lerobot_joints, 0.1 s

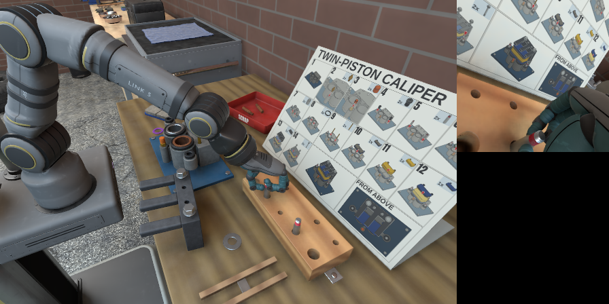R joints 33 21 -7 98 10 21 -10, 483 -316 55, 4 -4 -100, 81 -59 6, 5, tips 15 24 90, 15 46 92, 5 36 62. Torso joints 453. Base. Camera 252 -620 457, 33 72 -62, 90 -44 -3
{"j1.pos": 33.1, "j2.pos": 20.7, "j3.pos": -6.5, "j4.pos": 98.3, "j5.pos": 9.8, "j6.pos": 21.2, "j7.pos": -10.0, "grip.pos": 6, "thumb_x.pos": 14.5, "thumb_y.pos": 24.3, "thumb_z.pos": 90.2, "index_x.pos": 15.5, "index_y.pos": 46.4, "index_z.pos": 92.1, "middle_x.pos": 5.2, "middle_y.pos": 36.5, "middle_z.pos": 62.2, "t1.pos": 453.0, "forward.pos": 0.0, "left.pos": 0.0, "turn_left.pos": 0.0}

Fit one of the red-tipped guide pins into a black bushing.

{"j1.pos": 32.5, "j2.pos": 19.1, "j3.pos": -7.2, "j4.pos": 96.6, "j5.pos": 8.9, "j6.pos": 24.5, "j7.pos": -9.0, "grip.pos": 0, "thumb_x.pos": 15.5, "thumb_y.pos": 36.3, "thumb_z.pos": 86.2, "index_x.pos": 16.5, "index_y.pos": 39.5, "index_z.pos": 87.1, "middle_x.pos": 5.2, "middle_y.pos": 36.5, "middle_z.pos": 59.4, "t1.pos": 453.0, "forward.pos": -0.1, "left.pos": 0.1, "turn_left.pos": 0.0}
